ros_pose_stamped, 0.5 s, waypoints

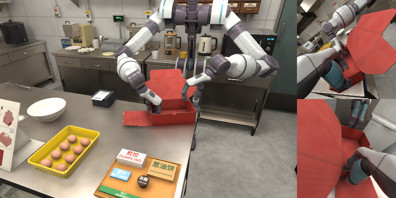R 707 -110 821, -13 -17 -98, 2 99 -17, 0, tips 15 44 153, 31 55 150, 6 67 151. L 624 109 913, 3 -7 -100, -40 91 -8, 37, tips 21 -29 153, 30 -87 155, 6 -87 154. Base. Camera 1638 207 1464, -82 -30 -49, -33 94 -2
right_pose: {position: {x: 0.7073, y: -0.1103, z: 0.8213}, orientation: {x: -0.014, y: -0.994, z: 0.084, w: 0.065}}
right_gripper: {position: 0.0000}
right_thumb: {thumb_x: 0.0145, thumb_y: 0.0439, thumb_z: 0.1533}
right_index: {index_x: 0.0308, index_y: 0.0553, index_z: 0.1501}
right_middle: {middle_x: 0.0056, middle_y: 0.0672, middle_z: 0.1512}
left_pose: {position: {x: 0.6242, y: 0.1087, z: 0.9134}, orientation: {x: -0.206, y: 0.978, z: -0.040, w: 0.009}}
left_gripper: {position: 0.0370}
left_thumb: {thumb_x: 0.0213, thumb_y: -0.0294, thumb_z: 0.1531}
left_index: {index_x: 0.0298, index_y: -0.0868, index_z: 0.1548}
left_middle: {middle_x: 0.0057, middle_y: -0.0868, middle_z: 0.1543}
base: {forward: 0.0000, left: 0.0000, turn_left: 0.000}

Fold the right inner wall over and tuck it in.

right_pose: {position: {x: 0.7042, y: -0.1125, z: 0.8061}, orientation: {x: -0.018, y: -0.993, z: 0.088, w: 0.076}}
right_gripper: {position: 0.0005}
right_thumb: {thumb_x: 0.0241, thumb_y: 0.0772, thumb_z: 0.1408}
right_index: {index_x: 0.0294, index_y: 0.0486, index_z: 0.1466}
right_middle: {middle_x: 0.0060, middle_y: 0.0592, middle_z: 0.1499}
left_pose: {position: {x: 0.6281, y: 0.1082, z: 0.8687}, orientation: {x: -0.202, y: 0.979, z: -0.040, w: 0.009}}
left_gripper: {position: 0.0201}
left_thumb: {thumb_x: 0.0214, thumb_y: -0.0370, thumb_z: 0.1531}
left_index: {index_x: 0.0298, index_y: -0.0772, index_z: 0.1548}
left_middle: {middle_x: 0.0058, middle_y: -0.0771, middle_z: 0.1544}
base: {forward: -0.0001, left: 0.0001, turn_left: 0.000}
